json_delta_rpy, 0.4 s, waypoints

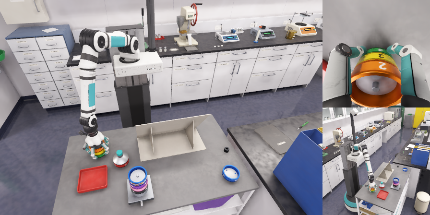R 503 -284 22, 4 0 -100, 0 100 0, 87, tips 0 -51 146, 50 -14 147, 31 42 147, -29 42 147, -48 -15 147. Base. Camera 1279 -68 943, -75 18 -64, 24 97 -1

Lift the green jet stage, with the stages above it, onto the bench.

{"arm": {"position": {"x": -0.4, "y": 0.4, "z": 36.8}, "rotation": {"roll": -0.1, "pitch": 0.0, "yaw": 0.0}, "grip": 0.69, "thumb": {"thumb_x": 0.0, "thumb_y": -13.1, "thumb_z": 0.1}, "index": {"index_x": 11.4, "index_y": -5.0, "index_z": -0.1}, "middle": {"middle_x": 7.3, "middle_y": 9.4, "middle_z": -0.1}, "ring": {"ring_x": -8.5, "ring_y": 9.6, "ring_z": -0.2}, "little": {"little_x": -12.1, "little_y": -4.2, "little_z": 0.0}}, "base": {"forward": -0.2, "left": 0.2, "turn_left": 0.0}}
